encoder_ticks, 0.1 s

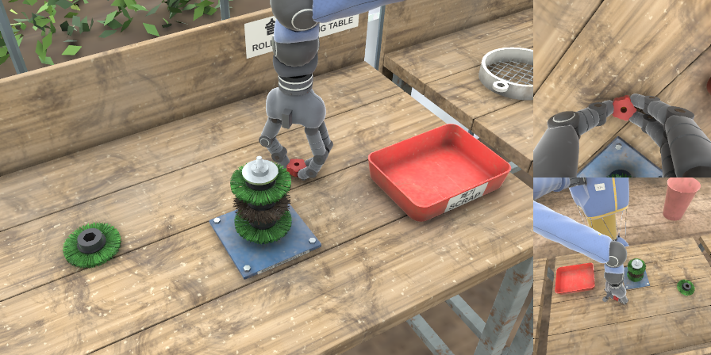R joints 115 33 -124 93 -69 19 -56, 843 -246 26, 0 0 -100, -91 -40 0, 22, tips 0 -23 176, 15 21 178, -15 22 177. Torso joints 540. Base. Camera 245 347 746, 56 -49 -67, -68 -73 -4
3357,2421,636,3104,1262,2267,1406,22,0,-23,176,15,21,178,-15,22,177,540,0,0,2048

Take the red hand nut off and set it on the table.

3357,2421,636,3104,1262,2267,1406,24,0,-25,176,15,23,178,-15,24,177,540,0,0,2048
